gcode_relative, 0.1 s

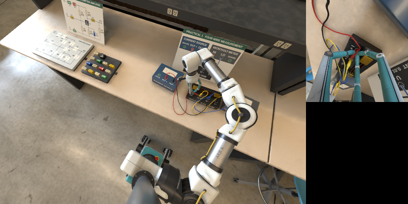R 640 -49 53, 0 -37 -93, 100 8 -4, 4, tips 0 -14 198, 4 3 198, -4 4 199. Base. Camera 160 24 850, 31 18 -93, 48 -88 0

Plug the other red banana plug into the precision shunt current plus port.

G91 G1 X-0.9 Y2.2 Z9.0 A0.0 B0.0 C0.0 S15.1
M100 (thumb) 0.0 -3.1 1.5
M100 (index) 3.0 2.5 1.9
M100 (middle) -3.5 1.8 2.0
